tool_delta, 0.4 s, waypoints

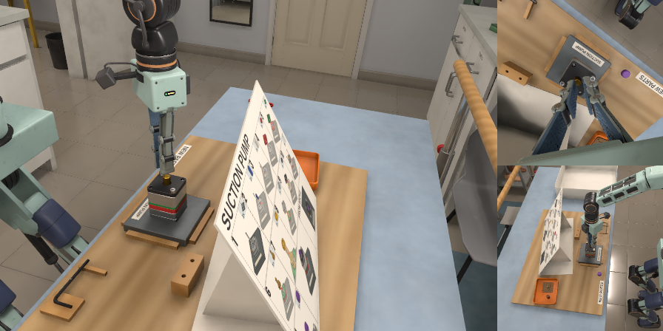R -132 416 646, 1 100 1, -53 0 84, 14. Base. Camera 569, 3 54 84, 100 -6 0

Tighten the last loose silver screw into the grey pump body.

R499509500499500404500
